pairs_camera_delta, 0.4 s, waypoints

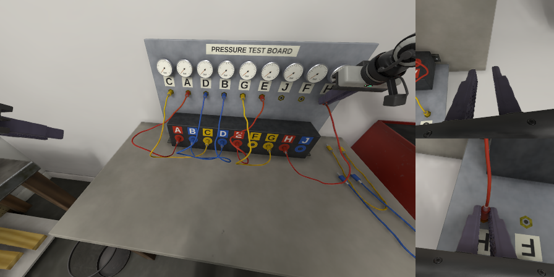R 442 -142 519, 9 14 99, -99 -9 11, 14. L -394 -11 344, -4 14 99, -100 5 -5, 26. Base. Head -4 42. Camera 485, 0 -74 -67

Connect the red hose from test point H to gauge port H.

R: position x=+0 y=+0 z=-1 grip=+15 | L: position x=+0 y=+0 z=-1 | base forward=+0 left=+0 turn_left=+0.0 | head pan=-0.1 tilt=+0.0
